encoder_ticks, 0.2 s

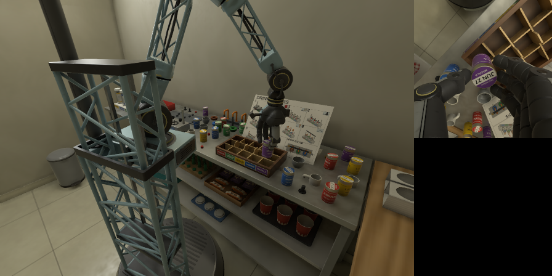R joints 42 16 -18 128 15 36 -102, 333 -400 961, 6 3 -100, 86 51 6, 41, tips 0 -32 176, 30 26 177, 0 33 179, -30 26 177. Torso joints 478. Base. Camera -435 -510 1367, 78 43 -46, 47 -88 -3
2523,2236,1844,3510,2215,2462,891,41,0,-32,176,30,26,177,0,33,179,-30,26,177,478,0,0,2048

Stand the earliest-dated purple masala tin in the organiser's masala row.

2530,2246,1849,3509,2225,2456,881,26,0,-26,175,30,25,177,0,24,177,-30,26,177,478,0,0,2048
